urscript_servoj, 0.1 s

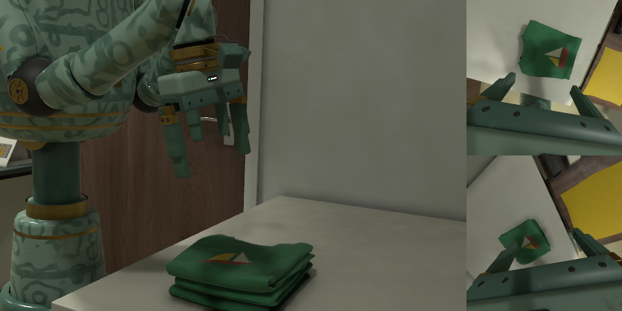R joints 21 -5 3 100 124 145 -38, 459 -207 1057, 16 13 -98, -35 -92 -18, 110. L joints 12 -6 -38 113 61 -155 102, 345 28 1064, 21 -1 -98, 0 -100 1, 110. Torso joints 541. Base. Camera 748 -845 1165, -37 92 -15, 92 38 3
servoj([0.3746, -0.0891, 0.0575, 1.7466, 2.1664, 2.5302, -0.6553]) # right
rq_move(1) # right
servoj([0.2096, -0.1032, -0.6657, 1.9757, 1.0631, -2.7075, 1.7813]) # left
rq_move(0) # left
set_torso([0.541])
set_base([0.000, 0.000, 0.0000])

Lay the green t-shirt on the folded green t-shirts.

servoj([0.3677, -0.1559, 0.1207, 1.7237, 2.1326, 2.4643, -0.6841]) # right
servoj([0.2267, -0.0610, -0.6960, 1.9528, 1.0497, -2.6292, 1.7689]) # left
set_torso([0.565])
set_base([0.000, 0.000, -0.0001])
